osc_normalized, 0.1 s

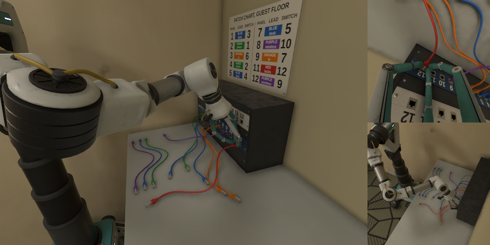R 711 -182 927, 45 7 -89, -3 100 7, 10, tips 0 -23 198, 6 2 200, -4 1 199. Base. Camera 395 -685 1262, 22 89 -40, 96 -27 -6

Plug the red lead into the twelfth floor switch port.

[0.000, 0.000, 0.000, 0.000, 0.000, 0.000, 0.84, 0.000, 0.000, 0.000, 0.000, 0.000, 0.000, -0.006, 0.000, -0.002, 0.000, 0.000, 0.000]
